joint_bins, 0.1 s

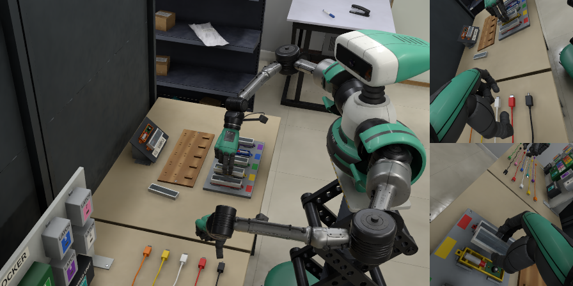R joints 86 63 -94 116 97 -44 -29, 426 -110 902, 2 4 -100, 27 96 4, 27, tips 15 26 124, 23 67 126, 6 68 125, -10 43 56, -22 42 51. L joints 98 70 -98 87 126 -69 -71, 491 310 959, 0 0 -100, -17 98 0, 25, tips 16 -19 106, 16 -74 108, 7 -44 74, -10 -40 66, -21 -39 59. Torso joints 266. Base. Camera 578 1225 1946, -6 -82 -57, -100 3 6

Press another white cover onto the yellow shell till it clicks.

126 133 129 129 131 128 122 32 128 128 128 128 128 128 128 128 128 128 128 128 128 128 128 128 128 128 128 128 128 128 67 128 128 128 128 128 128 128 128 128 128 128 128 128 128 128 128 128 128 128
